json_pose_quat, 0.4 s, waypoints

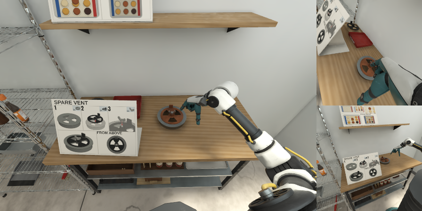R 459 -353 188, -5 17 -98, 97 26 0, 72, tips 15 -12 123, 15 106 124, 6 43 74, -10 40 66, -21 39 60. Base. Camera 69 -38 702, 68 -26 -68, -36 -93 0
{"arm": {"position": [0.459, -0.353, 0.188], "rotation": [0.070, -0.606, -0.791, -0.053], "gripper": 0.072, "thumb": [0.015, -0.012, 0.123], "index": [0.015, 0.106, 0.124], "middle": [0.006, 0.043, 0.074], "ring": [-0.010, 0.040, 0.066], "little": [-0.021, 0.039, 0.060]}, "base": [0.000, 0.000, 0.000]}

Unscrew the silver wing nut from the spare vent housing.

{"arm": {"position": [0.460, -0.353, 0.188], "rotation": [0.069, -0.606, -0.791, -0.054], "index": [0.016, 0.106, 0.124], "ring": [-0.010, 0.040, 0.067]}, "base": [0.028, -0.033, 0.152]}
